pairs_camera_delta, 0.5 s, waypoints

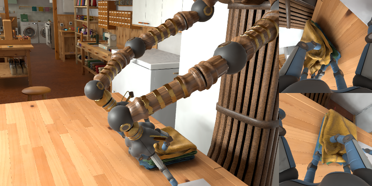R 7 180 1217, 67 68 30, 4 37 -93, 195, tips 0 -142 158, 34 0 179, 0 120 173, -15 0 179. L 65 228 1069, 43 53 73, 42 60 -68, 195, tips 0 151 152, 34 0 179, 0 -121 173, -14 0 178. Base. Camera 1440, 3 -96 -28

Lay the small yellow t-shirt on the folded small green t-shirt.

R: position x=-10 y=+2 z=-4 rotation rx=-0.6 ry=-0.6 rz=+1.9 thumb thumb_x=+0 thumb_y=+0 thumb_z=+0 index index_x=+0 index_y=+0 index_z=+0 ring ring_x=+0 ring_y=+0 ring_z=+0 | L: position x=-9 y=+0 z=-4 rotation rx=-1.3 ry=-0.6 rz=+1.8 index index_x=+0 index_y=+0 index_z=+0 middle middle_x=+0 middle_y=+0 middle_z=+0 ring ring_x=-1 ring_y=+1 ring_z=+0 | base forward=+0 left=+0 turn_left=+0.0
